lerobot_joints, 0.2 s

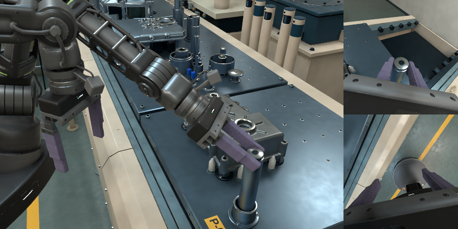R joints -68 26 -26 90 -4 80 44, 385 79 204, 0 0 -100, 0 -100 0, 110. L joints -44 26 -48 102 -27 1 27, 722 212 190, 84 2 -54, 2 -100 0, 37. Torso joints 595. Camera 764 -300 617, -34 76 -55, 91 41 0
{"right_j1.pos": -68.0, "right_j2.pos": 25.8, "right_j3.pos": -26.5, "right_j4.pos": 90.4, "right_j5.pos": -3.6, "right_j6.pos": 79.9, "right_j7.pos": 43.6, "right_grip.pos": 100, "left_j1.pos": -44.4, "left_j2.pos": 26.4, "left_j3.pos": -48.4, "left_j4.pos": 102.4, "left_j5.pos": -26.9, "left_j6.pos": 1.4, "left_j7.pos": 26.5, "left_grip.pos": 34, "t1.pos": 594.7}

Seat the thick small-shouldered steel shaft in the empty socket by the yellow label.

{"right_j1.pos": -68.1, "right_j2.pos": 25.7, "right_j3.pos": -26.4, "right_j4.pos": 90.6, "right_j5.pos": -3.6, "right_j6.pos": 79.8, "right_j7.pos": 43.7, "right_grip.pos": 100, "left_j1.pos": -45.0, "left_j2.pos": 28.2, "left_j3.pos": -49.9, "left_j4.pos": 103.8, "left_j5.pos": -26.2, "left_j6.pos": -1.4, "left_j7.pos": 27.1, "left_grip.pos": 0, "t1.pos": 595.2}
